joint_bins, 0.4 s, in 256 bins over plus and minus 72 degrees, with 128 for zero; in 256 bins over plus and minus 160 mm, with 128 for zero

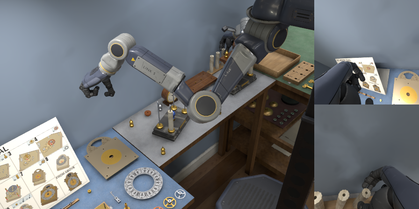R joints 80 52 -112 78 15 -38 86, 502 -392 923, 17 19 -97, 74 -67 0, 29, tips 15 25 125, 23 69 125, 6 69 125, -10 40 66, -21 39 59. L joints 73 64 -53 80 42 -81 17, 513 545 1211, 0 0 -100, -87 -49 0, 25, tips 16 -19 107, 16 -74 108, 6 -43 74, -10 -40 66, -21 -39 60. Torso joints 794. Base. Camera -210 1108 1889, 49 -60 -63, -80 -59 -7

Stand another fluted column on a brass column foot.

128 128 128 128 128 128 128 55 128 132 128 128 123 128 128 125 128 128 128 128 128 128 128 128 128 128 128 128 128 128 67 128 128 128 128 128 128 128 128 128 128 128 128 128 128 128 128 128 128 128
